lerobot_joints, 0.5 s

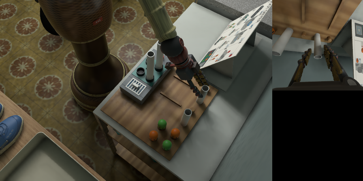R joints -3 35 56 47 56 17 -76, 830 109 129, 49 27 -83, -48 88 0, 49. Torso joints 417. Camera 1053 -411 1067, -38 28 -88, 64 76 -3
{"j1.pos": -2.8, "j2.pos": 35.2, "j3.pos": 56.3, "j4.pos": 46.8, "j5.pos": 55.9, "j6.pos": 17.4, "j7.pos": -76.2, "grip.pos": 37, "t1.pos": 416.6}

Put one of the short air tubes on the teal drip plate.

{"j1.pos": -3.4, "j2.pos": 38.8, "j3.pos": 55.1, "j4.pos": 44.3, "j5.pos": 55.8, "j6.pos": 16.7, "j7.pos": -75.8, "grip.pos": 21, "t1.pos": 416.7}
